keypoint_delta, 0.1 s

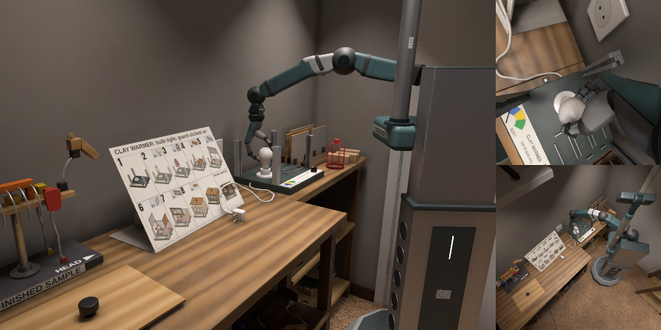R 67 353 1451, 60 79 -11, -78 61 14, 55, tips 15 9 125, 21 79 126, 4 78 126. Base. Camera 471, 0 27 96, 100 0 0

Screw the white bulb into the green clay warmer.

R517501535450509416492492454t502513500i499490499m500494499 B500500500
